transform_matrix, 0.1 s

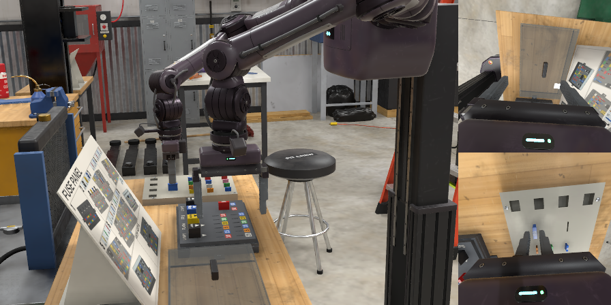R 517 -309 39, 0 0 -100, -12 -99 0, 19. L 475 314 163, 0 0 -100, 99 -12 0, 110. Base. Camera 697 1354 565, -20 -94 -26, -98 22 -3
right matrix: 0.993 -0.118 -0.002 0.517 -0.118 -0.993 0.000 -0.309 -0.002 0.000 -1.000 0.039; gripper: 0.019
left matrix: 0.116 0.993 -0.001 0.475 0.993 -0.116 0.002 0.314 0.002 -0.002 -1.000 0.163; gripper: 0.110
base: 0.000 0.000 0.000

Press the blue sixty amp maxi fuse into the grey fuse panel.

right matrix: 0.993 -0.118 -0.002 0.517 -0.118 -0.993 0.000 -0.309 -0.002 0.000 -1.000 0.029
left matrix: 0.116 0.993 -0.002 0.475 0.993 -0.116 0.002 0.314 0.002 -0.002 -1.000 0.163
